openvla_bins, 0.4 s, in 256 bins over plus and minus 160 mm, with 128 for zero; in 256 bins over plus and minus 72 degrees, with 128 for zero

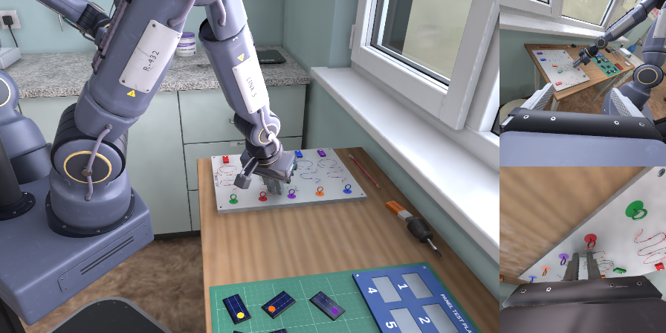R 61 49 872, 21 59 78, -87 -25 42, 14. L -277 -269 956, 72 62 -32, -51 16 -84, 110. Camera 500, 0 -86 -50

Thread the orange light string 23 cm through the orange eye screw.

128 131 130 128 128 128 32 128 128 128 128 128 128 255
